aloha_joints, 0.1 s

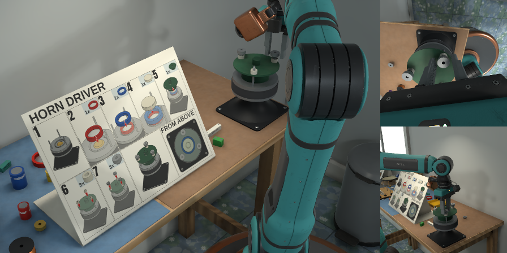R joints 39 -21 116 0 85 -156, 353 -238 183, 0 0 -100, -90 -45 0, 33. Base. Camera -501 712 818, 65 -50 -58, -61 -79 0
[0.684, -0.372, 2.032, -0.002, 1.483, -2.717, 0.30, 0.000, 0.000, 0.000]

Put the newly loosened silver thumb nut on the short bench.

[0.683, -0.372, 2.031, -0.001, 1.485, -2.175, 0.30, 0.000, 0.000, 0.000]
